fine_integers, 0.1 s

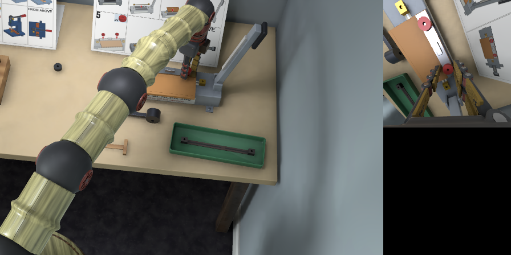R 614 -610 94, 0 1 -100, 72 -70 0, 33. Camera -391 -116 1665, 44 -24 -86, -30 -95 11
61377,-60965,9446,-28889,-12160,-112,3326

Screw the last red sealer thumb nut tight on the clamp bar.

61444,-61010,9430,-25283,-18610,-71,3330
